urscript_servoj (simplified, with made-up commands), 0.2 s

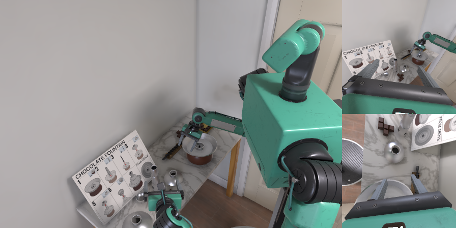R joints -24 12 26 124 35 -86 102, 353 -415 158, 37 13 -92, 85 -44 27, 67. L joints 14 20 -20 118 -98 70 -53, 482 24 389, 10 -95 -29, -99 -7 -11, 110. Torso joints 855. Base. Camera 434 638 1163, -1 -81 -59, -100 5 -5
right: servoj([-0.4255, 0.2176, 0.4600, 2.1574, 0.6054, -1.4968, 1.7743])
right: rq_move(99)
left: servoj([0.2380, 0.3575, -0.3459, 2.0596, -1.7123, 1.2208, -0.9266])
left: rq_move(0)
set_torso([0.855])
set_base([0.000, 0.000, 0.0000])

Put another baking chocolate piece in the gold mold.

right: servoj([-0.3384, 0.2977, 0.2641, 2.1542, 0.5337, -1.6089, 1.7327])
set_base([0.000, 0.000, 0.0004])
